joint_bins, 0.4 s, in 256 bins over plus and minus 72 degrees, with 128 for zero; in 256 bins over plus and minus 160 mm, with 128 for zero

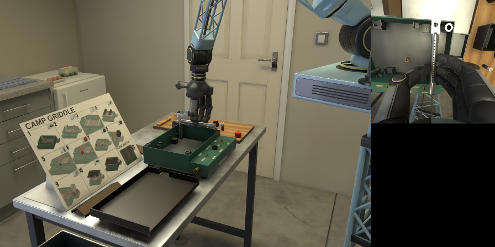R joints -48 50 -31 114 53 29 47, 611 228 132, 3 1 -100, 35 -94 0, 9, tips 0 -16 175, 30 16 178, 0 16 178, -30 16 178. Torso joints 700. Base. Camera -404 1228 611, 70 -64 -33, -68 -74 -1

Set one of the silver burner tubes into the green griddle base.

125 130 130 127 129 127 131 0 128 128 128 128 128 128 128 128 128 128 128 128 127 128 128 128
